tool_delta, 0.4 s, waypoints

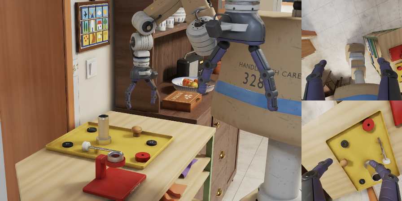R -29 458 1507, 0 100 0, -80 0 -61, 95, tips 0 -57 146, 0 54 147. L 157 199 718, 0 100 0, -72 0 69, 126, tips 0 75 146, 0 -74 147. Base. Camera 633, 1 28 96, 100 -2 0

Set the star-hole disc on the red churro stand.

R520467580500500497481t500510500i500492500 L500500500500500500500 B500500500
